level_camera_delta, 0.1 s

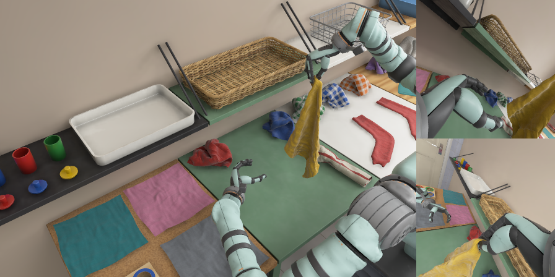R 291 583 948, -11 98 -17, -95 -6 32, 0, tips 11 32 105, 16 41 105, 2 38 105. L 118 820 812, 86 8 51, 51 0 -86, 60, tips 13 -3 104, 18 -75 105, 3 -76 105. Base. Camera 1028, -3 65 76, 100 4 0

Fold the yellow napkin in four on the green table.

R499500498502484498501t503516494i500491496m501496498 L500500500500500500501t500500500i500500500m500500500 B500500500
